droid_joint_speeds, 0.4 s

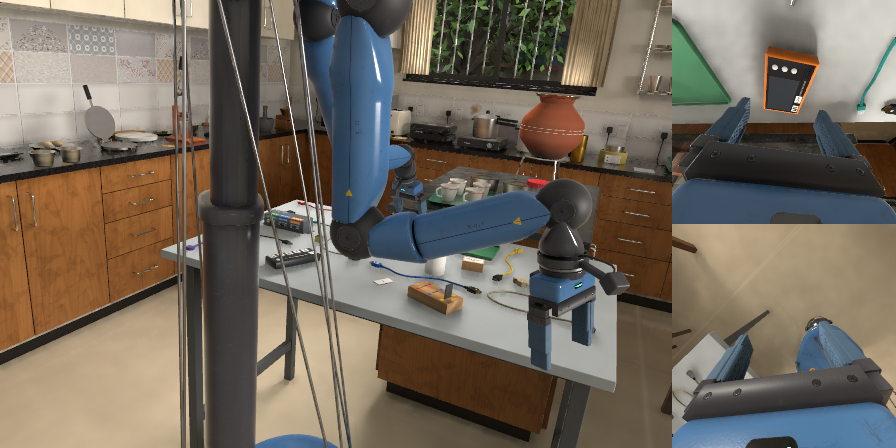R joints 37 -5 119 1 -104 -148, 361 -422 164, 15 -9 -98, -93 -36 -11, 94. L joints 42 23 65 4 -66 -10, 514 590 76, 31 20 -93, -54 84 0, 90. Torso joints 788. Base. Camera -157 -1014 556, 23 93 -30, 97 -23 6

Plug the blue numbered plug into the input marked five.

[0.00, 0.00, 0.00, 0.00, 0.00, 0.00, 0.00, 0.00, 0.06, -0.34, 0.03, 0.28, -0.03, 0.04, 0.000, 0.000, 0.000, 0.000]
